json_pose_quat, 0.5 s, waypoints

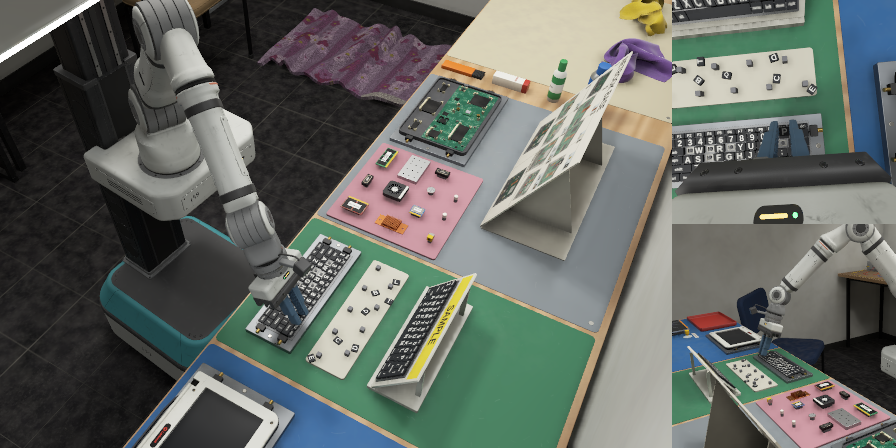R 632 -206 43, 39 4 -92, 11 -99 0, 15. Camera 1119 -731 1085, -40 54 -74, 80 60 -1
{"arm": {"position": [0.632, -0.206, 0.043], "rotation": [0.009, -0.979, -0.053, -0.199], "gripper": 0.015}}

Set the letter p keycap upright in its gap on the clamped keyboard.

{"arm": {"position": [0.612, -0.203, 0.039], "rotation": [0.010, -0.979, -0.054, -0.196], "gripper": 0.011}}
